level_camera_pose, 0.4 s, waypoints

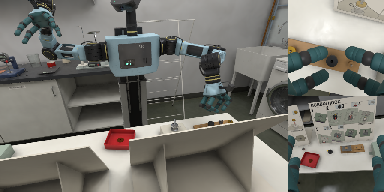R -398 41 626, 23 51 -83, -97 14 -18, 112, tips 19 -66 131, 19 66 131, -19 66 131, -19 -66 131. L 298 380 551, 14 93 -34, -91 -1 -40, 20, tips 19 18 109, 19 -17 109, -19 -18 109, -19 18 109. Base. Camera 485, -2 46 89, 100 4 0
R400510406523551417403514482112t500500500i500500500m500500500r500500500 L575595388514593466409499460020t500500500i500500500m500500500r500500500 B500500500

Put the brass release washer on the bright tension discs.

R401510406523551417403514482112 L600603394524593472424500435021m500499499r500501500
